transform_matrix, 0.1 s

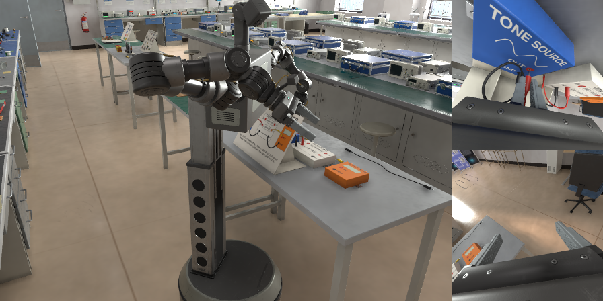R 413 -449 458, 82 8 -57, 6 -100 -6, 110. L 165 484 81, -20 -70 -68, 96 -27 0, 12. Base. Camera 526 -1457 838, -32 85 -42, 94 35 -1
right matrix: 0.576 0.055 0.815 0.413 -0.015 -0.997 0.078 -0.449 0.817 -0.057 -0.574 0.458; gripper: 0.110
left matrix: 0.184 0.963 -0.197 0.165 0.659 -0.270 -0.702 0.484 -0.729 -0.001 -0.685 0.081; gripper: 0.012
base: 0.000 0.000 0.000

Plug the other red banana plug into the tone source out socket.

left matrix: 0.184 0.963 -0.197 0.165 0.662 -0.270 -0.699 0.484 -0.726 -0.002 -0.687 0.075; gripper: 0.000
